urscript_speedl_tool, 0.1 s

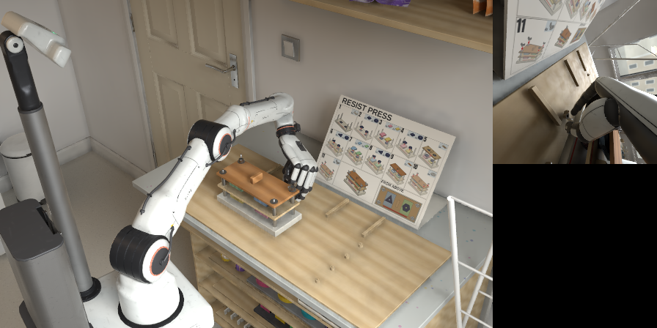R 84 1148 1504, -34 86 -37, 74 0 -67, 6, tips 22 47 177, 22 87 178, 9 62 105, -14 57 94, -31 55 84. Base. Camera 1185, -3 56 83, 100 5 0

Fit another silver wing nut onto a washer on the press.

speedl(in_tool([-0.001, -0.006, 0.015, 0.00, 0.00, 0.00]), a=5)
rq_move(243)
set_thumb([0.000, 0.000, 0.000])
set_index([0.000, 0.000, 0.000])
set_middle([0.000, 0.000, 0.000])
set_ring([0.000, 0.000, 0.000])
set_little([0.000, 0.000, 0.000])
set_base([0.000, 0.000, 0.00])
